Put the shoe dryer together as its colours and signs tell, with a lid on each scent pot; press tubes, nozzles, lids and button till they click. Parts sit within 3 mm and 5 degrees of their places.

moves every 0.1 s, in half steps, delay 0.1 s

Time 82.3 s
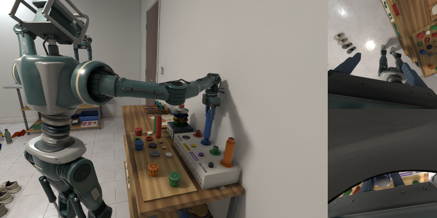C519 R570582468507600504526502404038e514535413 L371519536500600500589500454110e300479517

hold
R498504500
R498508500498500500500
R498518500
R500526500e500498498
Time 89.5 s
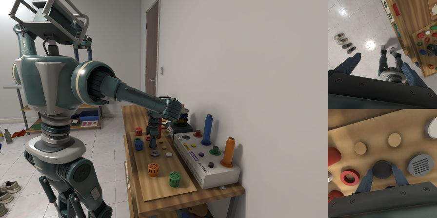C519 R490638483499600501525502403050e511554416 L371519536500600500589500454110e300479517

R535436501
R559432501
R579442502498500500500
R587456503e505472491
R595464502
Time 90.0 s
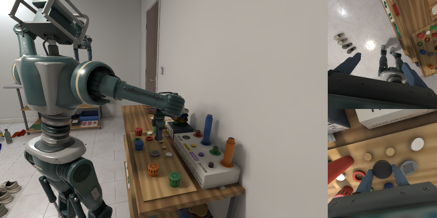C519 R501623484499600501526501403050e512547412 L371519536500600500589500454110e300479517

R597470502
R599480501
R600488503
R600496503
R591500502
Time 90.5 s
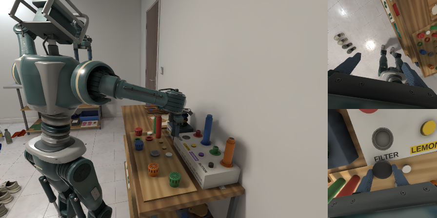C519 R527616484499600501526501403050e513544412 L371519536500600500589500454110e300479517

R567506502
R543508502
R518510501
R506512501
hold
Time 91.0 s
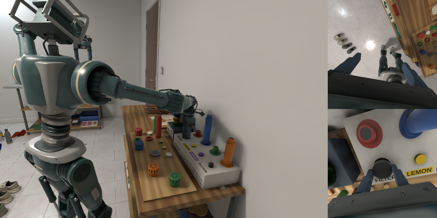C519 R543618485499600501526501403050e513545417 L371519536500600500589500454110e300479517

hold
hold
hold
R500504500
R500506500
R500510500
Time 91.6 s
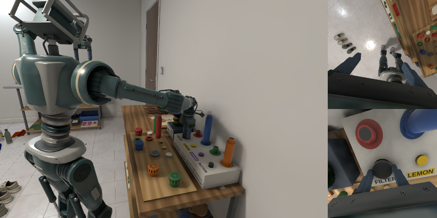C519 R543619485500600501526501403050e513546418 L371519536500600500589500454110e300479517

R500510500
R500510500
R500510500
hold
hold
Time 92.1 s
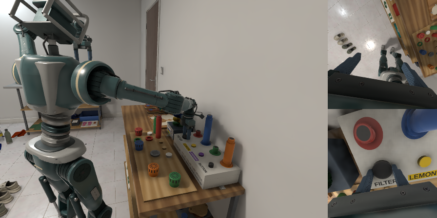C519 R542622485500600501526501403050e512547418 L371519536500600500589500454110e300479517

hold
R500500500500500500516
hold
hold
hold
hold
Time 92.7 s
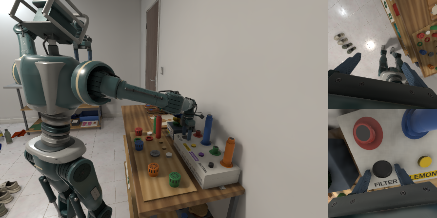C519 R543622485500600501526501403066e512547418 L371519536500600500589500454110e300479517

hold
R492490501
R476474504502500498500
R453468509e503482479
R423474514e504482483
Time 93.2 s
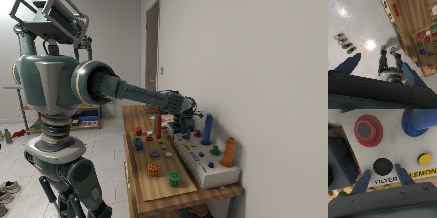C519 R540620485500600502526501403066e513546417 L371519536500600500589500454110e300479517

R405482516500500498500
R397484517
R395486518
R395486518500500500500
R396488520
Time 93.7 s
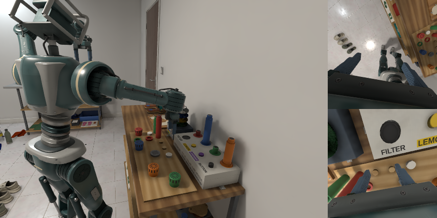C519 R517614489502600502526501403066e513544415 L371519536500600500589500454110e300479517

R398492519502500498500
R401508517
R403530517500500498500e494522541
R409548516500500498500e489528550
R412554517
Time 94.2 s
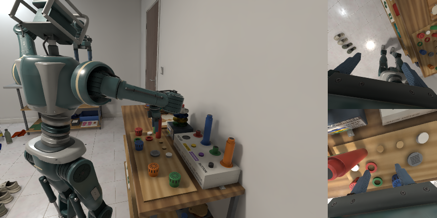C519 R490615494504600502526501403066e512548422 L371519536500600500589500454110e300479517

R413558515
R417558514502500498500
R429552513
R447538510
R469524507
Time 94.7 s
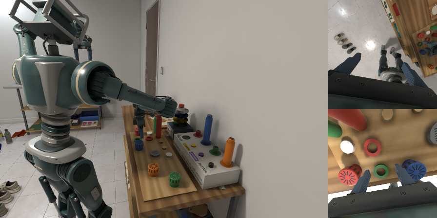C519 R468630498505600503526501403066e507559436 L371519536500600500589500454110e300479517

R486512502
hold
hold
R500512498
R500526498
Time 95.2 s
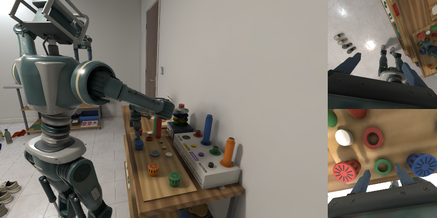C519 R464633498505600503525501403066e505562438 L371519536500600500589500454110e300479517

R500532498
R500526500
R500514500
hold
hold
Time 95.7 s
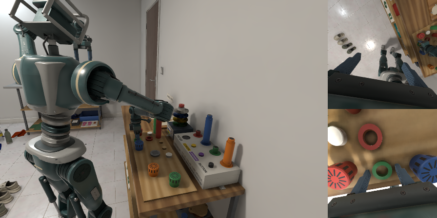C519 R464639498505600503526501403066e503564438 L371519536500600500589500454110e300479517

R500500500500500500471
hold
hold
hold
hold
hold
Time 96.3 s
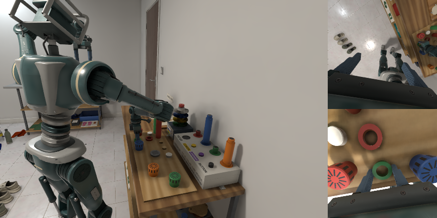C519 R464639498505600503526501403049e503564438 L371519536500600500589500454110e300479517

R500496500
R502474500e508482501
R510448497
R530432485
R555430474
R576442464
